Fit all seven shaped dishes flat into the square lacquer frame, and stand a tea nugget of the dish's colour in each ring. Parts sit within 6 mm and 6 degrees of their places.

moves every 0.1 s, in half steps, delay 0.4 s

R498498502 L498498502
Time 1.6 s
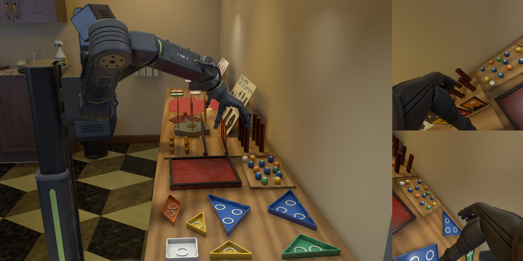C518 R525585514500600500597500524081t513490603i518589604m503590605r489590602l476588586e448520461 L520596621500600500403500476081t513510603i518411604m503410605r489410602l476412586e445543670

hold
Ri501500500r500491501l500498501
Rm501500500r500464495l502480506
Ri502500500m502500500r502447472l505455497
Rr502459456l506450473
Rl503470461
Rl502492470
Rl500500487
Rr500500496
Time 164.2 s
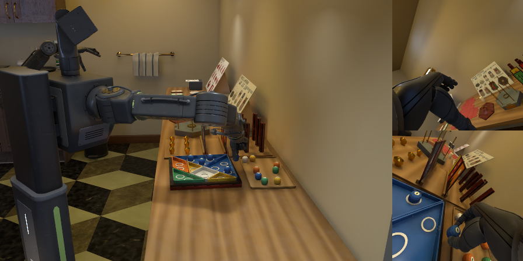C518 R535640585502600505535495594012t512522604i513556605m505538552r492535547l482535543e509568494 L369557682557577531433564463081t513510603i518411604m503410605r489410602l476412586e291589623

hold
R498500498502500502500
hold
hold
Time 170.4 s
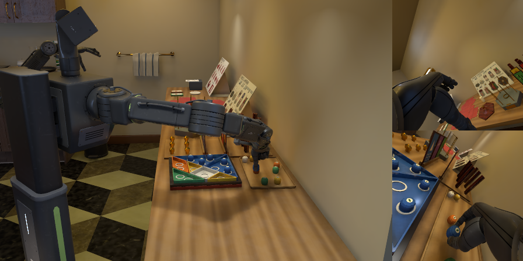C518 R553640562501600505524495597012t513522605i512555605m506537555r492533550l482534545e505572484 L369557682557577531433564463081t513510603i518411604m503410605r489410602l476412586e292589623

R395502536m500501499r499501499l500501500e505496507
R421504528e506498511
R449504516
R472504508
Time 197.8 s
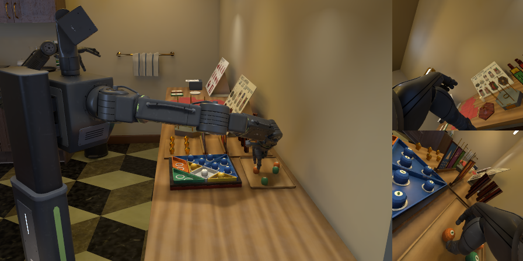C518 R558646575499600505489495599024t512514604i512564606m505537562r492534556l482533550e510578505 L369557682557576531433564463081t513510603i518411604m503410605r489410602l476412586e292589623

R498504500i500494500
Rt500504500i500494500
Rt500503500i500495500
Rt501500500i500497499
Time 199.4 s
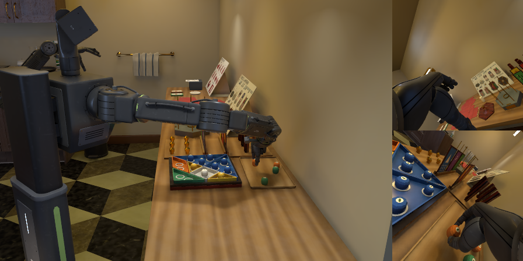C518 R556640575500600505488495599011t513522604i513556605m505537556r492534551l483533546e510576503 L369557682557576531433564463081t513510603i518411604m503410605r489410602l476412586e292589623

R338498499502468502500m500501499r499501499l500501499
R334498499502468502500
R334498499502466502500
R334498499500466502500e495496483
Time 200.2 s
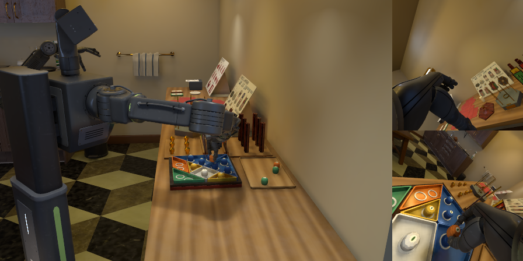C518 R510637575499600505459495591012t513522604i513556605m505538553r491535548l482534543e505572485 L369557682557577530433564463081t513510603i518411604m503410605r489410602l476412586e292589622

R440504497500488502500
R464504498
R480504499
R490502498502498502500
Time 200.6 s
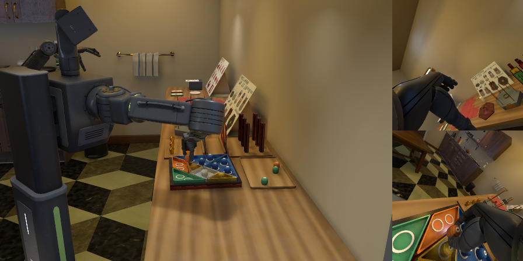C518 R487637575498600504445495583012t513522604i513556605m505538553r491535547l482535542e505571485 L369557682557577530433564463081t513510603i518411604m503410605r489410602l476412586e292589623

hold
hold
hold
R500510498
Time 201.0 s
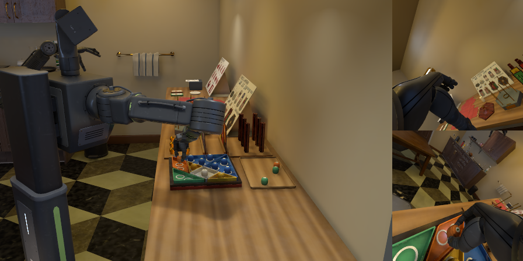C518 R481638575497600504442495581012t513522604i513556605m505538553r491535547l482535542e506571487 L369557682557577531433564463081t513510603i518411604m503410605r489410602l476412586e292589623

R501522496
R501532496
R501532496
R500528498
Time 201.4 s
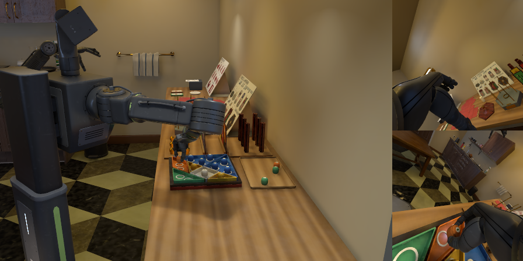C518 R481638575496600505441494581012t513522604i513556605m505538553r491535547l482535542e506571487 L369557682557576531433564463081t513510603i518411604m503410605r489410602l476412586e292589623

R500522498
R498514500
R498508498t501507499i500492498r500501500
Rt500502500i500497500r500501500
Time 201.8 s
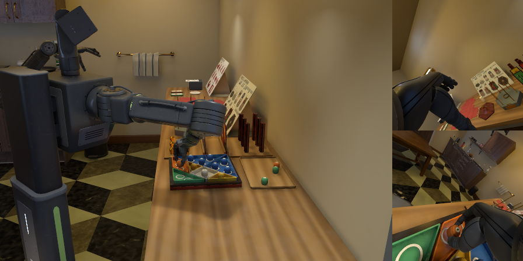C518 R481643575496600504441494581012t513522604i513556605m505538553r491535547l482535542e506573488 L369557682557577531433564463081t513510603i518411604m503410605r489410602l476412586e292589623

Rt500499500i500501500r500499500
Ri501501500r500499500
Rt500499500i500502500
Rt500498500i500502500
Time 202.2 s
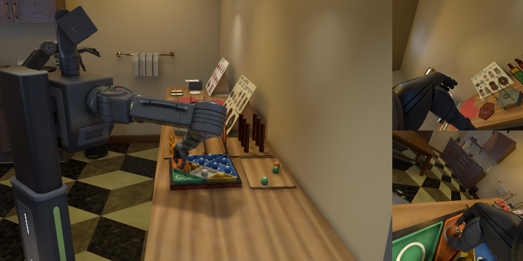C518 R481646575496600504441494581012t513522604i513556605m505538553r492536547l482535542e507574489 L369557682557577531433564463081t513510603i518411604m503410605r489410602l476412586e292589623

Ri500502500
Ri500502500m500499502r500500501l500499501
Rm500500505r500499505l500499503
Rm500500505l500498505
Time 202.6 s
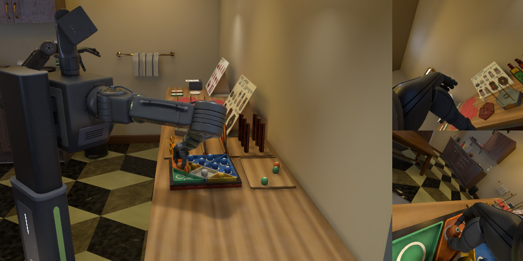C518 R481646575496600504441494581015t512520604i513558606m505538553r492535547l482535542e507574488 L369557682557576531433564463081t513510603i518411604m503410605r489410602l476412586e292589623

Rm500500505
R500486498m500499504r500500502
R500472498m500500502r500500502l501500501
R502462498500502500500t500499500m500500502l501500501
R508464499500504500500r500500502l500500501
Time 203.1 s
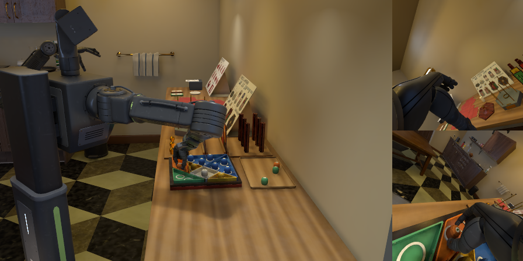C518 R481646575496600504441494581018t512519604i513560606m505537557r492534551l482534545e507574488 L369557682557576531433564463081t513510603i518411604m503410605r489410602l476412586e292589623

R526474502500512500500l500500501
R546486505500520500500t500498500i499502499m500500501l500500502
R572496507500534500500t500496500i499503499r500500501
R596500509500544500500i500503500e499492494
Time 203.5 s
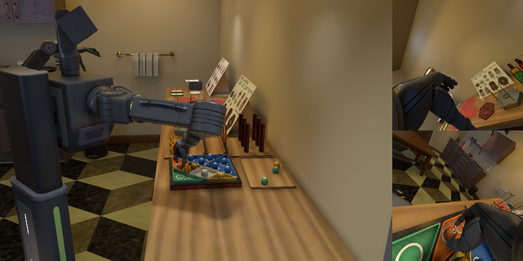C518 R481642575497600505441494581018t512519604i513561606m505537561r492534553l482533548e506573487 L369557682557576531433564463081t513510603i518411604m503410605r489410602l476412586e292589623

R622500511500556500500
R642498514500564500500
R656498514500570498500
R662498515500574498500
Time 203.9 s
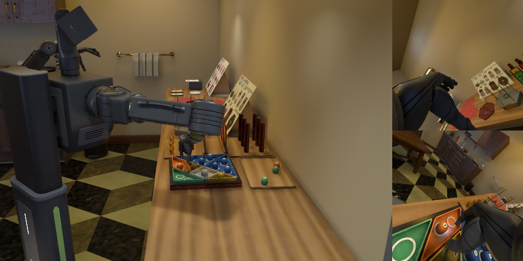C518 R488639576497600505450494587020t512516604i512562605m505537562r492534555l482533550e505572485 L369557682557576530433564463081t513510603i518411604m503410605r489410602l476412586e292589623

R664500515500574498500
R663500517500576498500e519492547
R663498517500576498500e517488561
R663498517499576496500
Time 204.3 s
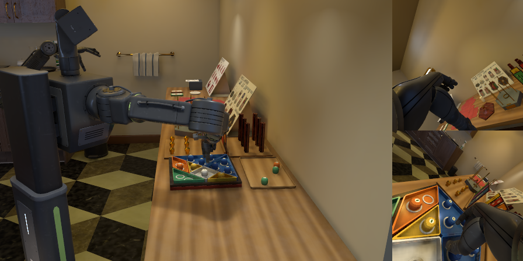C518 R510639578498600505483495598023t512514604i513564606m505537562r492534555l482533550e505571485 L369557682557576531433564463081t513510603i518411604m503410605r489410602l476412586e292589623

R663496517499574496500
R657496516499572496500
R644496514501566496500
R623500513501558496500
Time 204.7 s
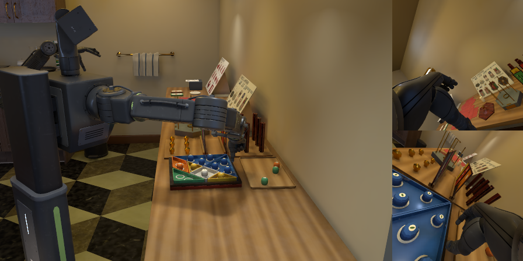C518 R538640582499600505527495596024t512514604i513564606m505537562r492534555l482533550e508570492 L369557682557576531433564463081t513510603i518411604m503410605r489410602l476412586e292589623

R595506511501544496500
R572512507501534496500
R546518503501522496500
R528522502498514498500
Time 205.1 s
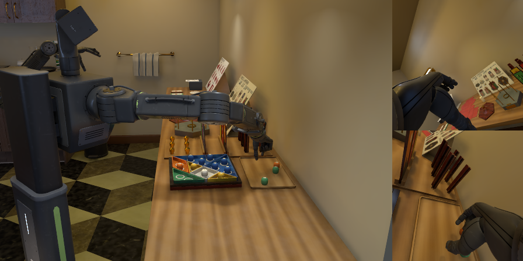C518 R565639585501600504564496577024t512514604i513564606m505537562r492534555l482533550e511570506 L369557682557577531433564463081t513510603i518411604m503410605r489410602l476412586e292589623

R514518500
hold
R500504500
R498500500500500498500
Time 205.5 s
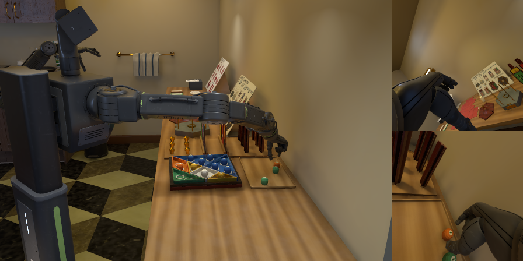C518 R579641586503600504579496561024t512514604i513564606m505537562r492534555l482533550e511574518 L369557682557577531433564463081t513510603i518411604m503410605r489410602l476412586e292589623

hold
hold
hold
R498508498
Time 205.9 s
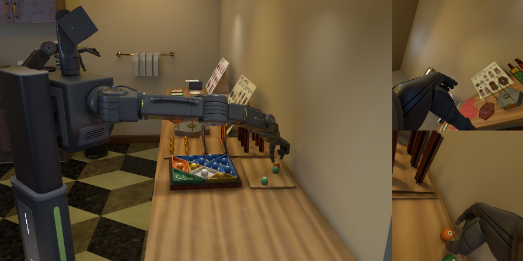C518 R581644587503600503581496559024t512514604i513564606m505537562r492534555l482533550e511575521 L369557682557576531433564463081t513510603i518411604m503410605r489410602l476412586e292589623

R498518500
R498526500
R498528500
R498522500
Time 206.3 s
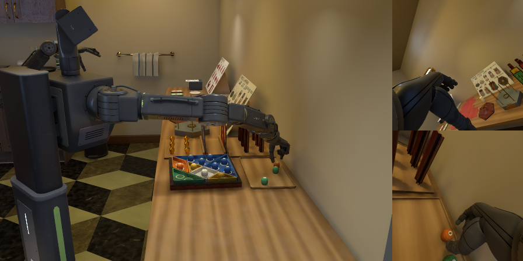C518 R581644587504600503581495559024t512514604i513564606m505537562r492534555l482533550e511575521 L369557682557576531433564463081t513510603i518411604m503410605r489410602l476412586e292589623

R498516498t501503500i500497500e498504512
R498508498t501505500i500495500
Ri500494500
Rt500504500i500494500
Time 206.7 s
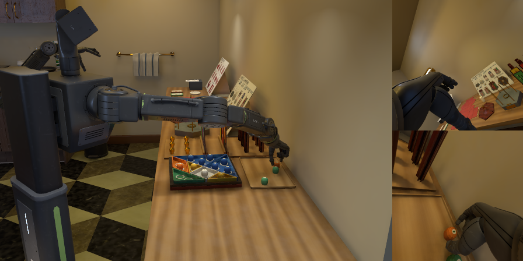C518 R580648587504600503581495559024t512514604i513564606m505537562r492534555l482533550e511578522 L369557682557577531433564463081t513510603i518411604m503410605r489410602l476412586e292589623

Rt500504500i500494500
hold
Rt500499500i500498499
Rt500504499i500494498m500500499r500500499l500500499
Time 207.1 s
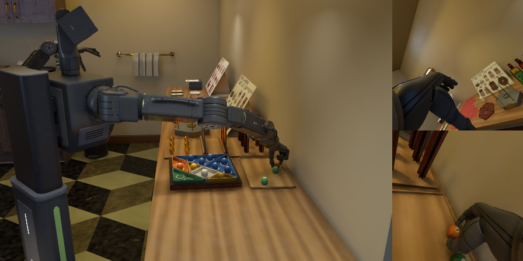C518 R580650587504600503581495559017t513518604i513560606m505537562r492534555l482533550e510578524 L369557682557576531433564463081t513510603i518411604m503410605r489410602l476412586e292589623

Rt500509498i501490497m500500497r500500497l501500498
Rt501511498
R498496498i502491498m500500497r500500498l501500498
R498480498t501511498m500500497r500500498l500500498
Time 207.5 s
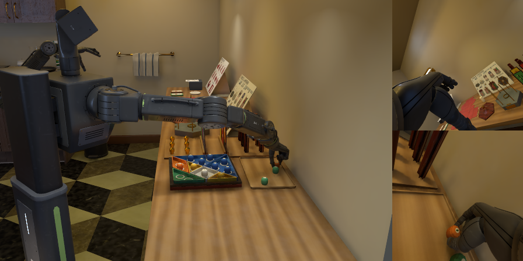C518 R580650587504600503581495559014t513520604i513556606m505537562r492534555l482533550e510578524 L369557682557576531433564463081t513510603i518411604m503410605r489410602l476412586e292589623

R496460497r500500498l500500498
R490438498502498500500i501490497m500500497r500500498l500500498
R480428499500492500500
R460442498500484500500t501509498m500500498r500500498l500501498
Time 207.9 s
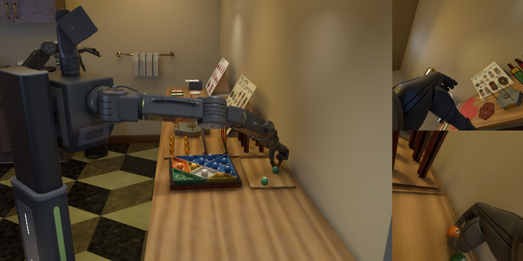C518 R580650587504600503581495559012t513521604i513554605m505537559r492534553l483533548e510578524 L369557682557576531433564463081t513510603i518411604m503410605r489410602l476412586e292589623

R436464496500474500500m500500498r500500498
R405486497500460500500
R381494498502450502500
R357498498502438502500m500501499r500501499l500501499e490488424
